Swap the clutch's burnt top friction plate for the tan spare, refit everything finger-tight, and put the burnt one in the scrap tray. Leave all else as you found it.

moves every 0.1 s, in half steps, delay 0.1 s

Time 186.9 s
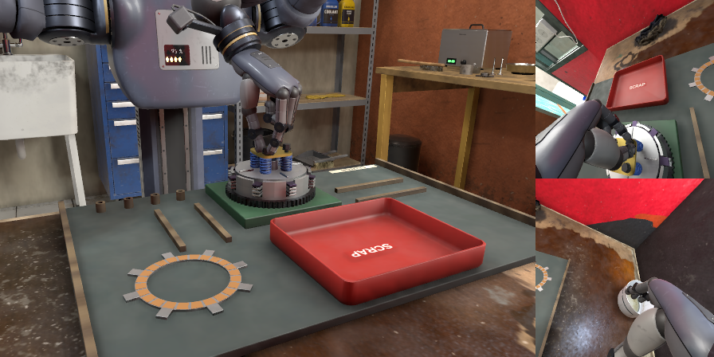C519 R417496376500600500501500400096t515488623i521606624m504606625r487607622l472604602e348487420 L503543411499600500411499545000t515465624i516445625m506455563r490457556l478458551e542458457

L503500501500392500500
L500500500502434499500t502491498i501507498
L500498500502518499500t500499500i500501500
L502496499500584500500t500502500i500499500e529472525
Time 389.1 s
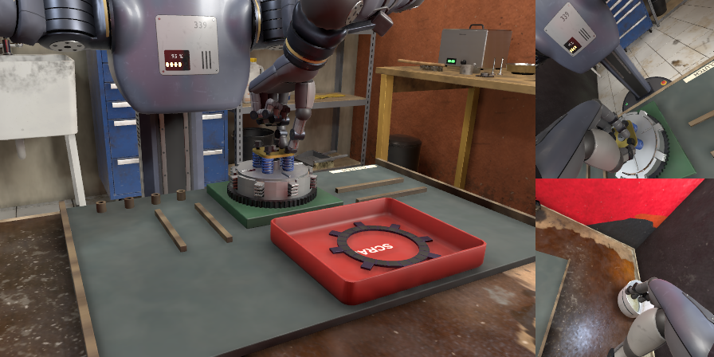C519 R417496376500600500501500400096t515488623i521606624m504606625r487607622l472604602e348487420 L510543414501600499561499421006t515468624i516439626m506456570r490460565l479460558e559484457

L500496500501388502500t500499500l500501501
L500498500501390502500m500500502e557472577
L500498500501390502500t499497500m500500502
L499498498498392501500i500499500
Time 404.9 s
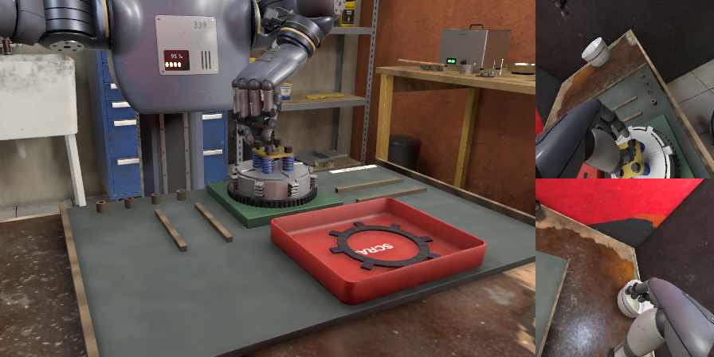C519 R416496376500600500501500400096t515488623i521606624m504606625r487607622l472604602e348487420 L499542418500600501579500562006t515468624i516438625m507457573r490460564l479462558e569457482

L500500500500482500500l500499501
L498500501500482500500
L498500501499482498500
L500500500500482500500
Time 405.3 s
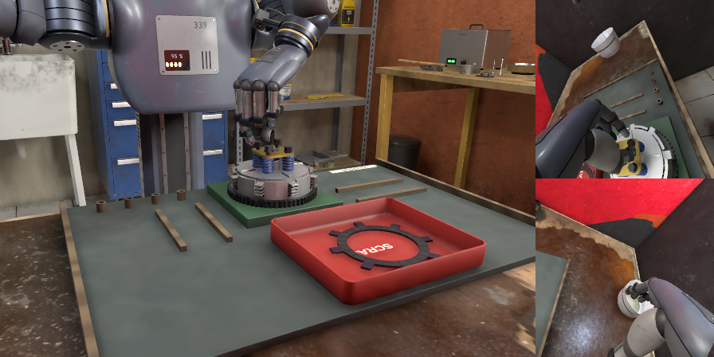C519 R417496376500600500501500400096t515488623i521606624m504606625r487607622l472604602e348487420 L499542418500600500570500572005t515468624i516438625m506457574r490460566l479461559e562449483

L500500500500482500500
L502500499500482500500
L503498501499482498500e456470502
L501500502499482498500e475484503
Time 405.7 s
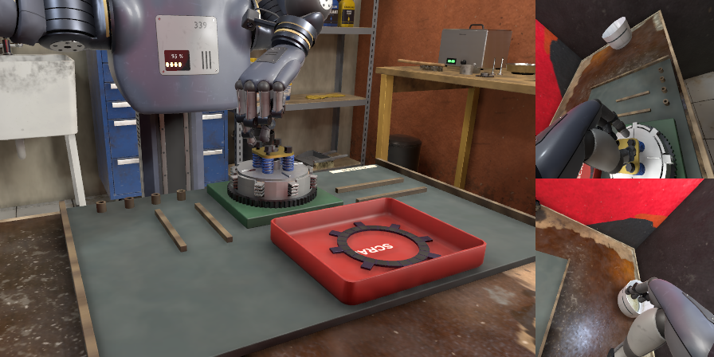C519 R417496376500600500501500400096t515488623i521606624m504606625r487607622l472604602e348487420 L499542418500600500559500581005t515468624i516438625m506457574r490460566l479461559e550440483

L500500500500480500500e483490500
L500500500501478502500e502502499
L498498501501476502500
L500500500500476500500
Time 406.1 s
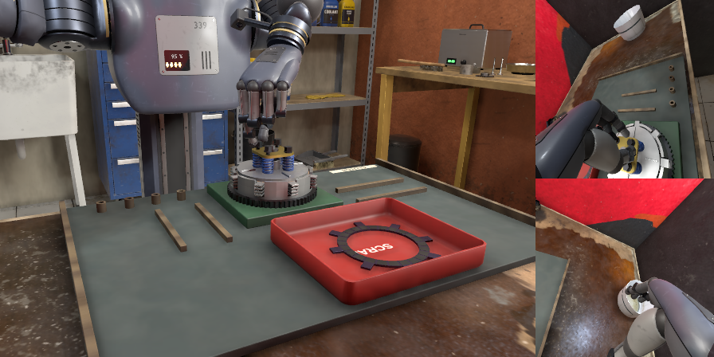C519 R416496376500600500501500400096t515488623i521606624m504606625r487607622l472604602e348487420 L499542419500600501546499589005t515468624i516438625m506457574r490460566l479461559e547437483

L502500499500476500500
L500500500500478500500
L499498498500478500500
L500500500500476500500
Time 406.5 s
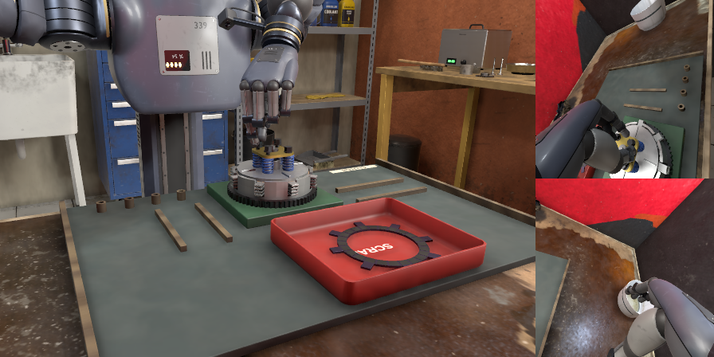C519 R417496376500600500501500400096t515488623i521606624m504606625r487607622l472604602e348487420 L499542418500600501531500595005t515468624i516438625m506457574r490460566l479461559e553442482

L500500500500476500500
L500500500500456500500
L500500500500420500500
L500500500499398498500e455514444
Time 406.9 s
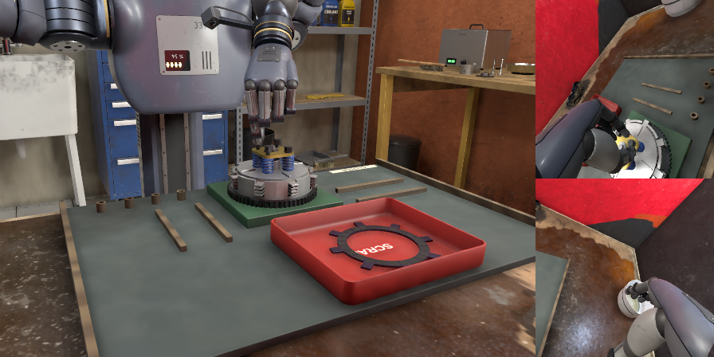C519 R417496376500600500501500400096t515488623i521606624m504606625r487607622l472604602e348487420 L499542418499600501499499600005t515468624i516438625m506457574r490460566l479461559e552443480

L499502498499392498500e472546425
L500504500500390500500e481568417
L503504501500390500500
L501504502502390499500
